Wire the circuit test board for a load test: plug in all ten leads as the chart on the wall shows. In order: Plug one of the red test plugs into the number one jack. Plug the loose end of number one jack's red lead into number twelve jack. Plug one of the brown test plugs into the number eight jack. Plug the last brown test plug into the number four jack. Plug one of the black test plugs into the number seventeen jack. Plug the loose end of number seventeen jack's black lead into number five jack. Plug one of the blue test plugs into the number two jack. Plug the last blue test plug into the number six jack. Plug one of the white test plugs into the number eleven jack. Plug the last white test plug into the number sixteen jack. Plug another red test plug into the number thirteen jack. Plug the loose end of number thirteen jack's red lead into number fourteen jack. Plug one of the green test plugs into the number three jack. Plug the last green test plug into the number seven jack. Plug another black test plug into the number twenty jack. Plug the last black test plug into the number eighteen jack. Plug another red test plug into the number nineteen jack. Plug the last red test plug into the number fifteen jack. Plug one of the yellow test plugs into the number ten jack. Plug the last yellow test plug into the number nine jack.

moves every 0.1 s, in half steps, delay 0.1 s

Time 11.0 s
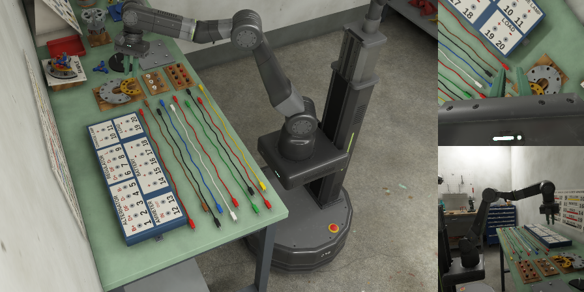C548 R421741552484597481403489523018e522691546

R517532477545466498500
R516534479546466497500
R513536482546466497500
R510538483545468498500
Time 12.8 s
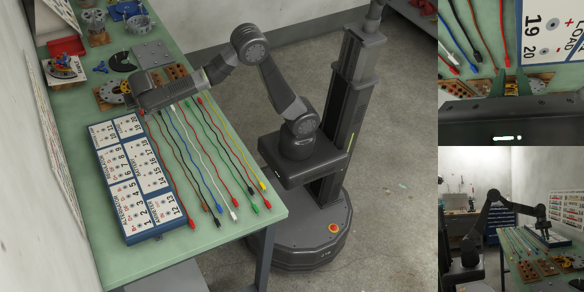C548 R425771545480586546408500460018e523692530

R502498501
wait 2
R496502527487502494500
R492504551478502490500
R490504555477504492500
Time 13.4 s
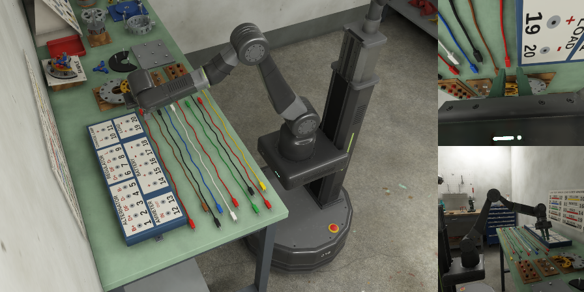C548 R424771549483590541408500461018e521693534

R493502539483504494500
R497500521
R501502507498500499500
R503516499
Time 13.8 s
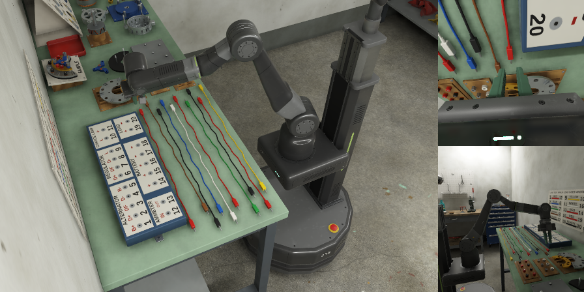C548 R422772556487594532407500462018e519693537

R503530499
R503538499
R502538501
R502534501
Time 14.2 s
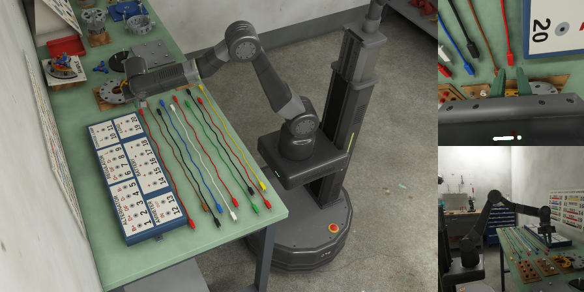C548 R422779556487594532407500462018e517695537

R503528499
R503518499
R502508501
R509502504
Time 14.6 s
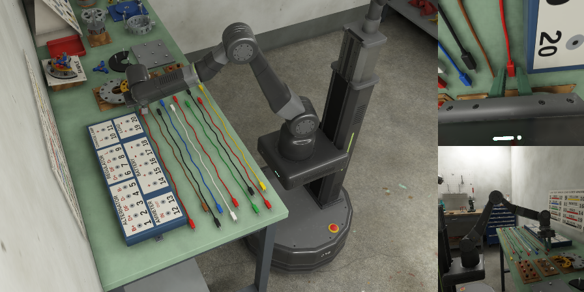C548 R422785556487594532407500462018e516696536

R517500506504500502500
R514496502519500506500
R506496496535500514500
R503496493543500517500
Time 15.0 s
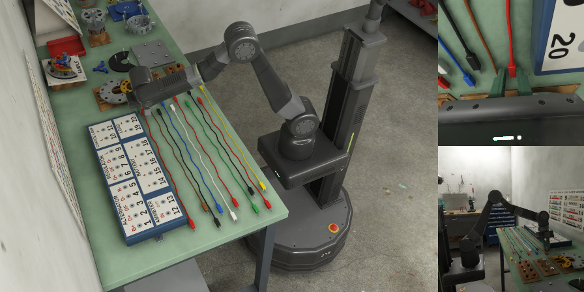C548 R424785557484590541407500462018e518695534

R503494493541500516500
R502494495525500512500
R501498498508500506482
hold
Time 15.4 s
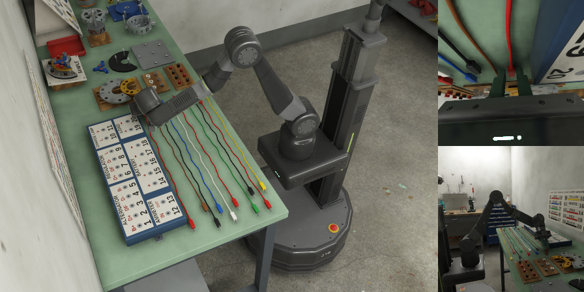C548 R425784556475576561407500462018e518695530

R502500501500500500500
hold
hold
hold
R503464499
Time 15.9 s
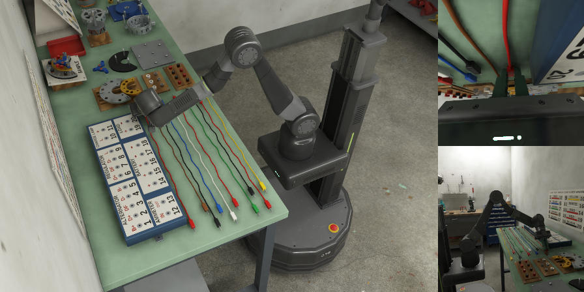C548 R425784556475575561407500462011e518695530

R503424499
R502396501496500500500
R501386498490502498500
R503384479479506497500
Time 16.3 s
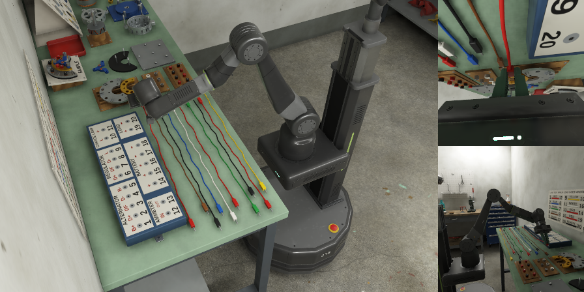C548 R425767556475577559407499462011e525691532

R507396457473508496500
R509426423468508494500
R512458396463508494500
R514480383461508493500
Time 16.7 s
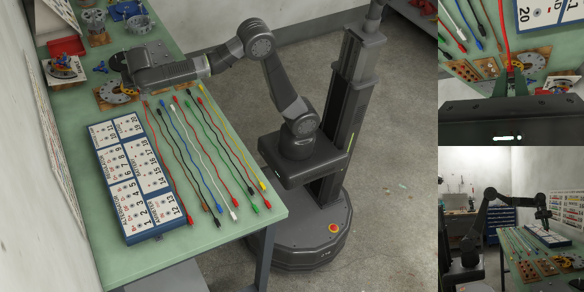C548 R426748543481589542405495468011e527690531

R514488383460510495500
R514492383460510495500
R514492383461510493500
R514492383461510493500
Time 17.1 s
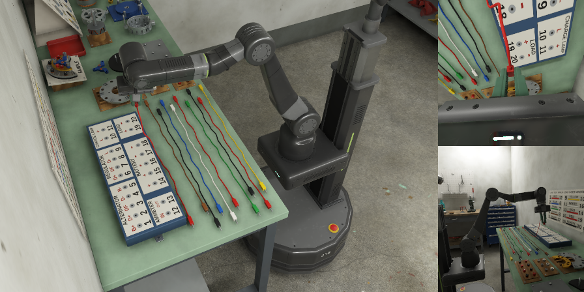C548 R428745517487598515403491477011e526691526

R514494383460510495500
R513494385459510494500
R513496385459510494500
R513496385460510495500
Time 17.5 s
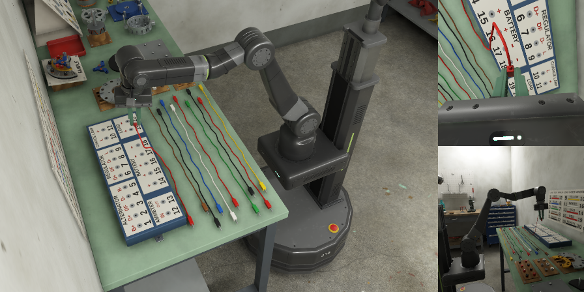C548 R431744491491599487401490487011e526692523

R514496388460510495500
R514496388459510494500
R514496388459510494500
R514498388461512493500
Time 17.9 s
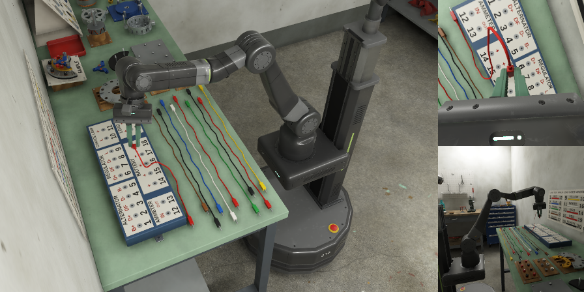C548 R434743466494591459400491497011e526693520

R513498389461512493500
R511500389460510495500
R513504389460510495500
R513522394467510496500
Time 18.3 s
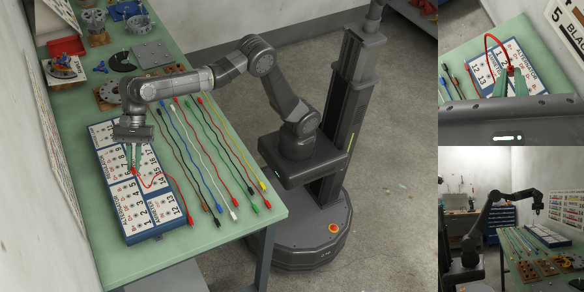C548 R437742441493576435400496506011e527694516

R511542404475508497500
R508574433486504498500
R503596469494502499500
R502590492
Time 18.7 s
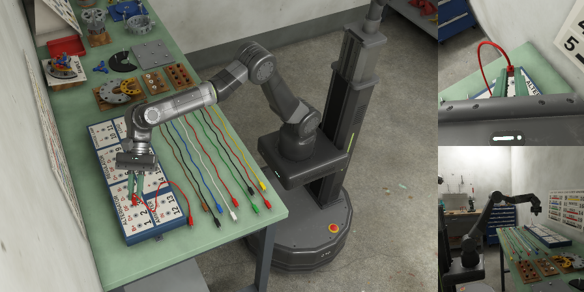C548 R439754423492565424400500510011e524697510

R502564501
R501534503
hold
hold
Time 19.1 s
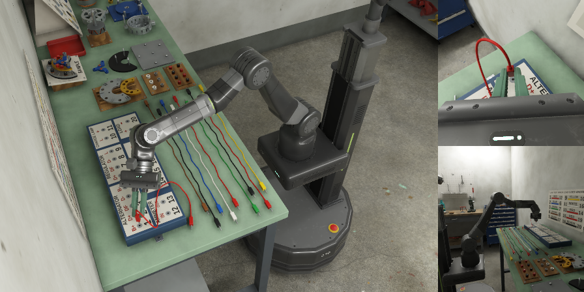C548 R439766422492565424401499510011e523699509

hold
R500508504
R499516506
R500516504
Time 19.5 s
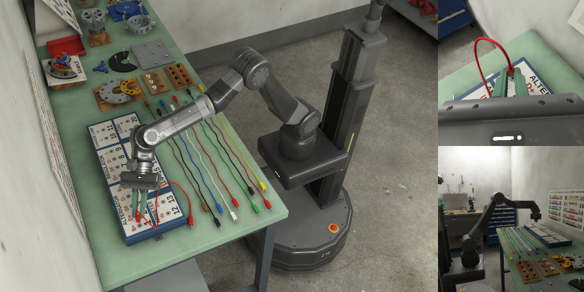C548 R438768423492565424401500510011e522699509

R502512501
R502508501
R502508501
R502506501501500498500
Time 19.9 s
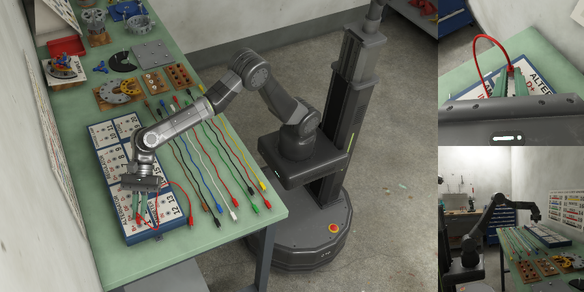C548 R438770423492564424401499510011e522699508

hold
hold
R502508501
R501514498
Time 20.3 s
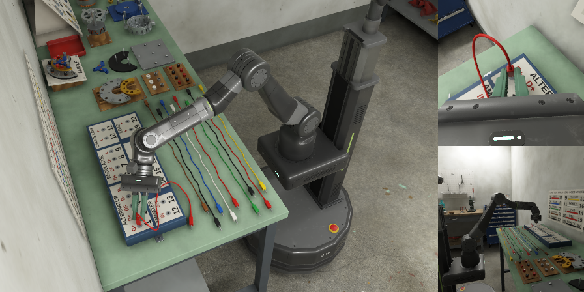C548 R438771423492565424401500510011e521700508

R501518498
R502518496502500501500
R502524496
R500524496503500499500
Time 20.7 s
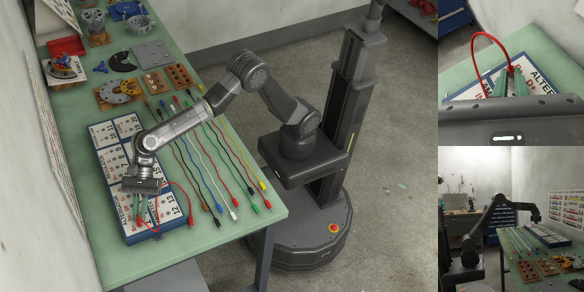C548 R438773423492565424401500510011e521700508

R500522496
hold
hold
R501510498503500499500
R502500501500500500510
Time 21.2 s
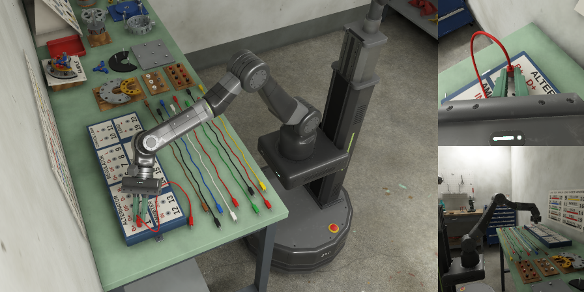C548 R438773423492565424401500510011e520701508

R502498501500500500508
hold
hold
R502492505
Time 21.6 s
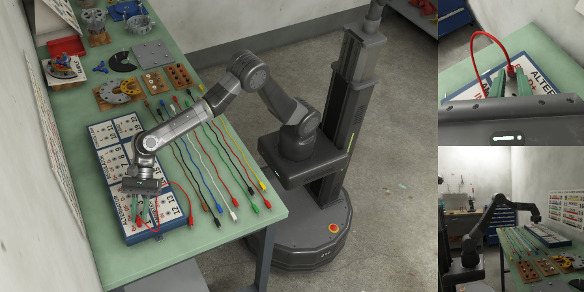C548 R438773423492565424401500510019e521700508

R504470524
R508446545499502497500
R512436556501510489500
R515440553503520479503
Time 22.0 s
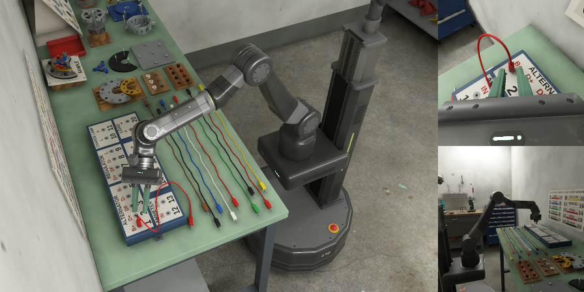C548 R440764431492565424401503514019e525695514

R516456538503530469500
R515474525504536462500
R515484516503538460500
R518484515503538460500
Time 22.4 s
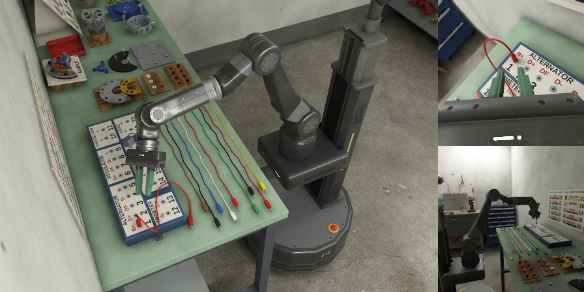C548 R443757437491569428412528538022e531691517

R518484515503538460500
R518482513503538460500
R520484514503536460500
R521486512503538460500
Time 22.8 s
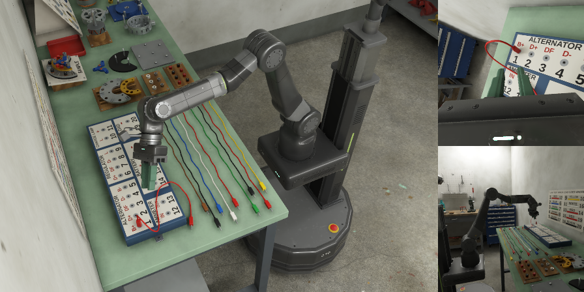C548 R447754440493573432439550561022e534689519

R521488512504538458500
R521488512504538458500
R521488512503538460500
R522490510503538460500
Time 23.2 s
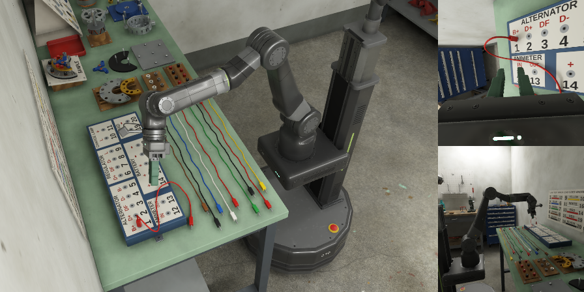C548 R451751442497577436477562575022e536688520

R523492508505538460500
R523492508505538460500
R523492508503538460500
R521494507503538460500
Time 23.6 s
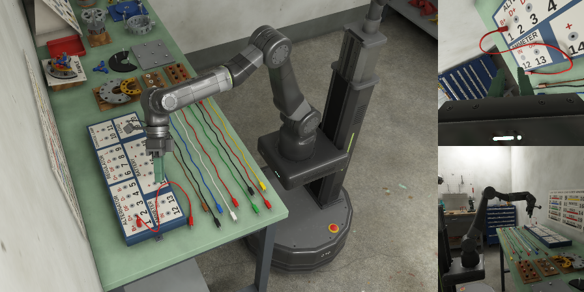C548 R456750444503579438519560577022e537687520

R521496507503538460500
R521496507503538460500
R521498507504538458500
R521500507504538458500
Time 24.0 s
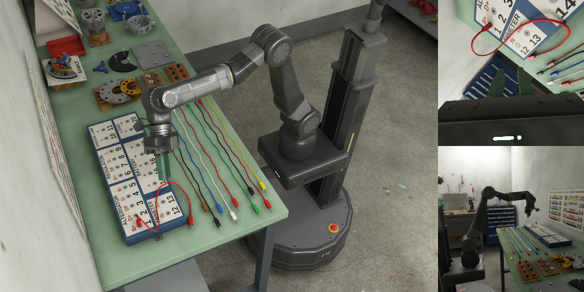C548 R460749445510578439558546567022e538687521

R521500507503538460500
R521500507503538460500
R519502506503536460500
R519508506502536461500
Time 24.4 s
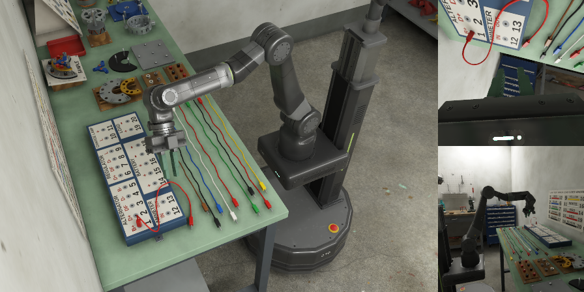C548 R464750446516576437586521547022e538686522

R525520512503536464500
R531532514503530469500
R522544510502516481500
R511548505
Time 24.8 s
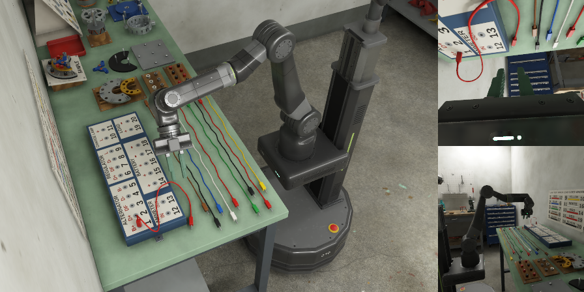C548 R469757448519573435596500528022e540686524

R505532502
R501508503500500500500
R501498503
hold
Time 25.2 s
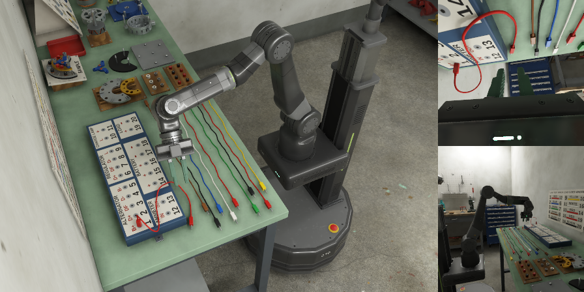C548 R469761449519573435596500528022e539686523

R503500497502500501503
R509504480515498507500
R515506463530494511500
R518508456539492516500
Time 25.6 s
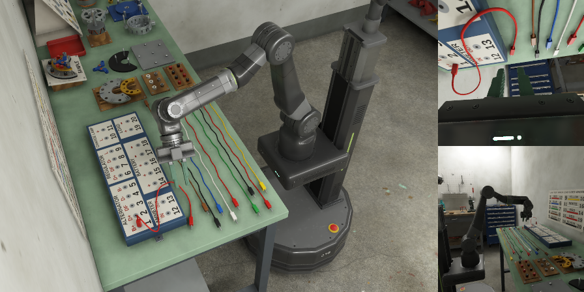C548 R471762444517581444595500530025e540687520

R516510459541492516500
R516508461541492516500
R515508463544492515500
R515510463544492515500
